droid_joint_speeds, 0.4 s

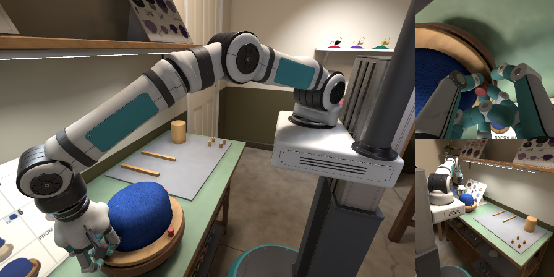R joints -51 68 52 -7 70 42, 507 499 912, -2 -22 -98, 98 20 -6, 8, tips 0 -17 148, 28 -9 146, 6 7 145, -7 7 146, 20 7 93. Torso joints 767. Base. Camera 167 740 1349, 30 -86 -40, -94 -34 2

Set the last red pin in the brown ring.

[0.00, -0.01, 0.01, 0.00, 0.00, 0.00, 0.82, 0.000, -0.052, -0.002, 0.000, 0.000, 0.000, 0.031, 0.034, 0.009, -0.033, 0.034, 0.010, 0.000, 0.000, 0.000, 0.000, 0.000, 0.000, 0.000]
